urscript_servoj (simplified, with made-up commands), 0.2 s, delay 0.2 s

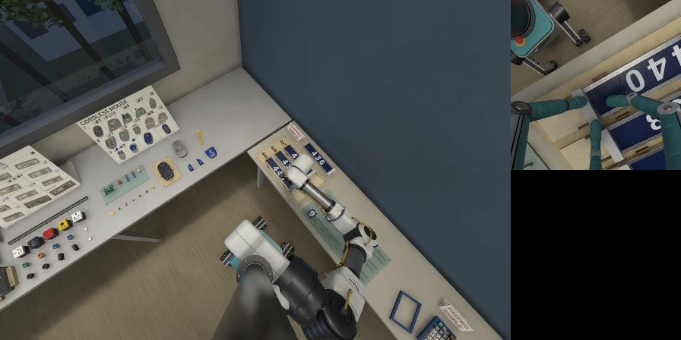R joints 52 9 -86 104 53 -96 72, 409 123 28, 0 -1 -100, 94 34 0, 31, tips 0 -21 200, 19 11 199, -19 11 199. Torso joints 454. Base. Camera 19 34 1145, 26 25 -93, 69 -72 0
servoj([0.9159, 0.1600, -1.5066, 1.8206, 0.9265, -1.6832, 1.2548])
rq_move(210)
set_thumb([0.000, -0.021, 0.200])
set_index([0.019, 0.011, 0.199])
set_middle([-0.019, 0.011, 0.199])
set_torso([0.454])
set_base([0.000, 0.000, 0.0000])

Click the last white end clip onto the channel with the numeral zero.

servoj([0.8771, 0.2553, -1.5017, 1.9128, 0.8789, -1.6202, 1.2481])
rq_move(199)
set_thumb([0.000, -0.028, 0.201])
set_index([0.019, 0.012, 0.199])
set_middle([-0.021, 0.012, 0.200])
